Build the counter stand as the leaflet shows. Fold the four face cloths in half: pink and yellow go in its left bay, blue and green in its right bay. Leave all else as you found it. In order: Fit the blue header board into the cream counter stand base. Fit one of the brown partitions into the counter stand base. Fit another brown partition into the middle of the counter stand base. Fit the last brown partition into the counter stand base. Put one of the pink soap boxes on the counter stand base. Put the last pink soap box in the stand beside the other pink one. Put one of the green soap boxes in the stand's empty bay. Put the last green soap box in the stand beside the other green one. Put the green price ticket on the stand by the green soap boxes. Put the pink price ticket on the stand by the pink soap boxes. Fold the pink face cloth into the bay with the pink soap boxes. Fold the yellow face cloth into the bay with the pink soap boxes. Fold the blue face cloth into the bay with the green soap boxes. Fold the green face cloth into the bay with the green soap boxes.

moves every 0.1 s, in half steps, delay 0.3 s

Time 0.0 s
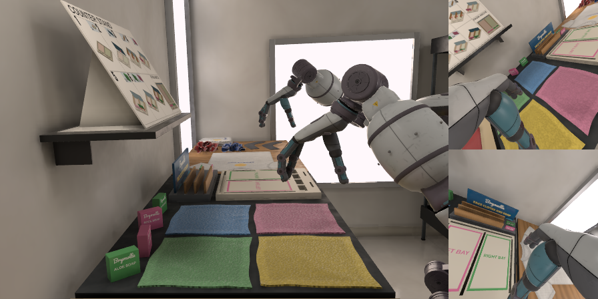C511 R557545647501600500410501543119t521486652i530630654m506630655e666541695 L554557475500600501590500456119t521514652i530370654m506370654e625584400

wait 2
R500502500 L500502500
hold
Re504496500 Le502498500
Re504492500 Le502498500
Re506490500 Le504496500
Re506492502 Le506496498
Re506490502 Le506496498
Re506490500 Le506498500
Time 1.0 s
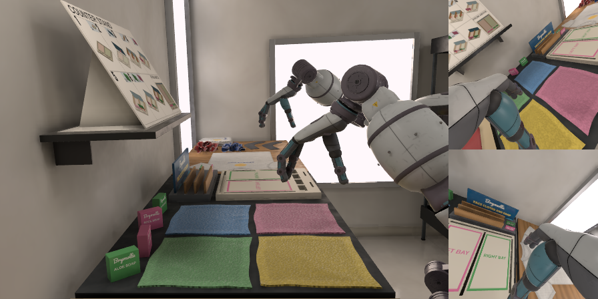C511 R557545647501600500410501543119t521486652i530630654m506630655e666540696 L554557475500600501590500456119t521514652i530370654m506370654e626584400

Re508486501 Le506496500
R498502500e508484501 Le508494499
Re508484501 L500504500e510496499
Re510482501 Le510494501
Re512480501 Le510494501
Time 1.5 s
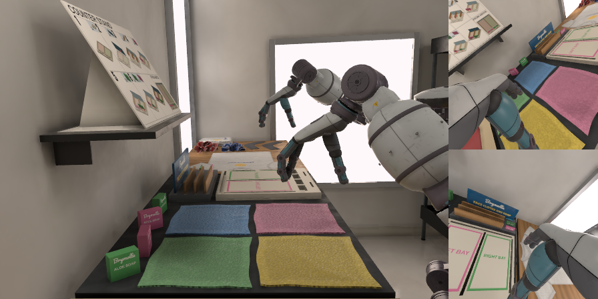C511 R557545647501600500410501543119t521486652i530630654m506630655e668536696 L554557474500600501590500456119t521514652i530370654m506370654e627583400

Re510482501 Le510494501
Re510482501 Le512494501
Re512480501 Le514492503
Re514474501 Le516492503
Re514474501 Le516490503
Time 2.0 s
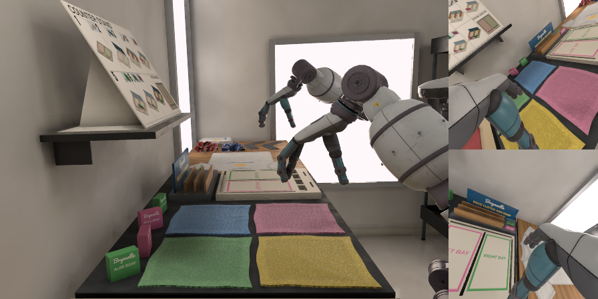C511 R557545647501600500410501543119t521486652i530630654m506630655e671532696 L554557474500600501590500456119t521514652i530370654m506370654e630582400

R500502502e512474501 Le516490503
Re512476501 Le516492503
Re512474501 Le516492503
Re510476501 Le516490503
Re510476501 Le516490505
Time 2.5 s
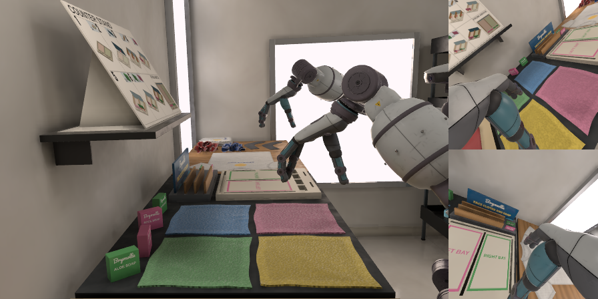C511 R557545647501600500410501543119t521486652i530630654m506630655e674525696 L554557474500600501590500456119t521514652i530370654m506370654e634579401

Re510474499 Le516490505
Re508476499 Le516490505
Re508478499 Le516492505
Re508478499 Le516490505
Re508476499 Le516490505
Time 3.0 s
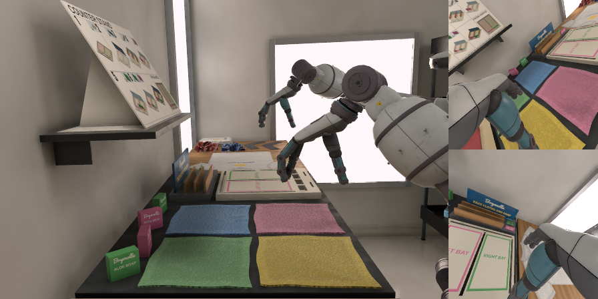C511 R557545648501600500410501543119t521486652i530630654m506630655e676519696 L554557474500600501590500456119t521514652i530370654m506370654e638577402

Re508478499 Le516490505
Re506478498 Le515490507
Re506476498 Le517488507
Re508474499 Le517488507
Re506474498 L502502500e517488507
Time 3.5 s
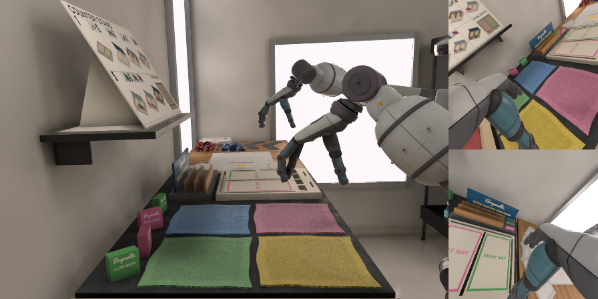C511 R557545647501600500410501543119t521486652i530630654m506630655e678513696 L554557474500600501590500456119t521514652i530370654m506370654e642575403

Re506476498 Le517488507
Re506476498 Le517486507
Re506476498 Le517486507
Re506476498 Le515486507
Re504478498 Le515486507
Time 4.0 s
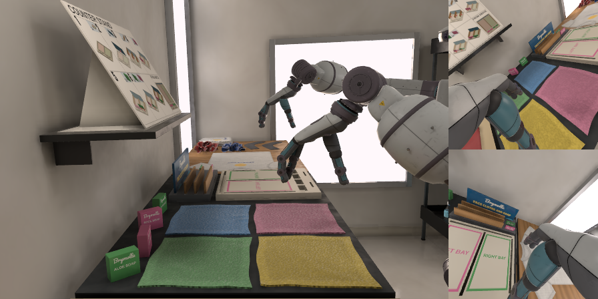C511 R557545647501600500410501543119t521486652i530630654m506630655e679506696 L554557474500600501590500456119t521514652i530370654m506370654e647572405

Re504478498 Le515486507
Re504478496 L500500500e515486509
Re504476496 Le517484509
Re504472496 Le517482509
Re504472494 Le519482510
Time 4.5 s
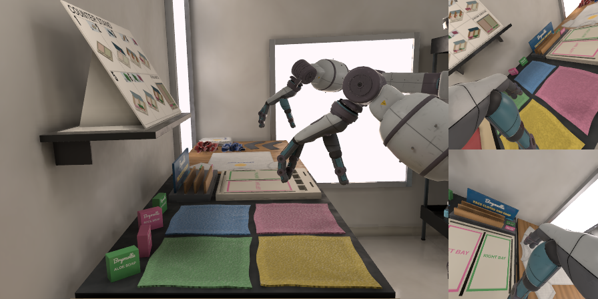C511 R557545647501600500410501543119t521486652i530630654m506630655e681501695 L554558474500600501590500456119t521514652i530370654m506370654e651568406

Re504472494 Le521482510
Re504470494 Le521478510
Re505470492 Le521478510
R498500500e505470490 L500500500498500500500e519478510
Re505468490 Le521478512
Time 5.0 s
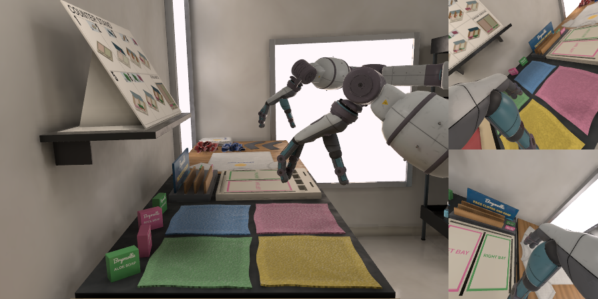C511 R557545647501600500410501543119t521486652i530630654m506630655e682494694 L554557474500600501590500456119t521514652i530370654m506370654e656564409

R500500500e507466489 Le521476512
Re507468489 Le521478510
Re505474490 L502500500e517482509
Re505478490 Le515486507
R500498502e505478490 Le511486507
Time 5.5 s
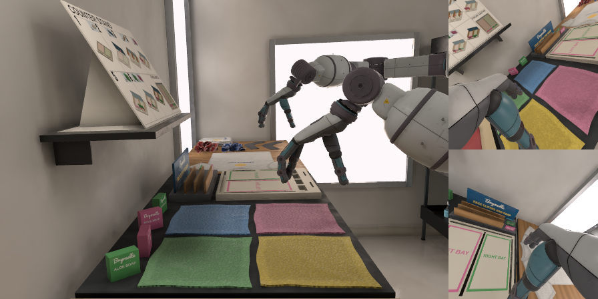C511 R557545647501600500410501543119t521486652i530630654m506630655e683485691 L554557474500600500590500456119t521514652i530370654m506370654e662558411

Re505478490 L500498500e511486507
R500498500e505482490 Le510486505
Re503484492 L500496500e510488505
R500496500e503486492 Le508490505
Re502488494 L500498502
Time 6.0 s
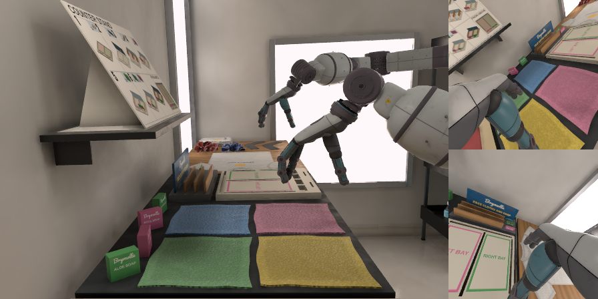C511 R557545647501600500410501543119t521486652i530630654m506630655e684480689 L554558474501600500590500456119t521514652i530370654m506370654e665554413

R500494500 L500496502
Re502492496 Le504494502
hold
hold
hold
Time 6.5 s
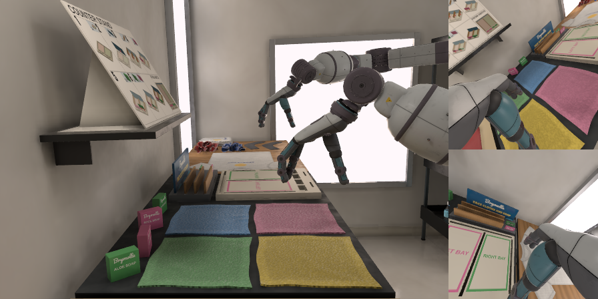C511 R557545647501600500410501543119t521486652i530630654m506630655e685478687 L554557475500600500590500456119t521514652i530370654m506370654e666553414

R500500500
hold
hold
hold
E499502
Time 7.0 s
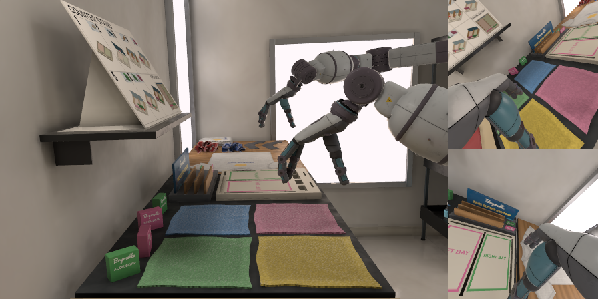C511 R557545647501600500410501543119t521486652i530630654m506630655e685477687 L554557475500600500590500456119t521514652i530370654m506370654e666552414

E492518
E480548
E465582
E454608
E451616
E456604
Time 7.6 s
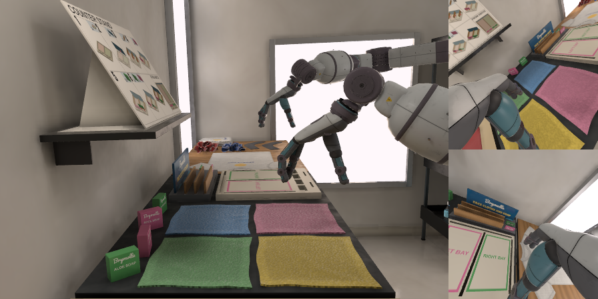C511 R557545647501600500410501543119t521486652i530630654m506630655e685477687 L554557475500600500590500456119t521514652i530370654m506370654e666552414

E469573
hold
hold
hold
hold
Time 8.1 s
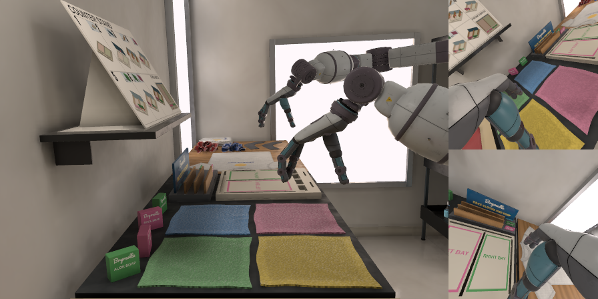C511 R557545647501600500410501543119t521486652i530630654m506630655e685477687 L554557475500600500590500456119t521514652i530370654m506370654e666552414

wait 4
R501500496498502500500
R500502492492502500500
R501506485488504500500
R502508479484506499500e504504499
R505508471478508500500e504504501
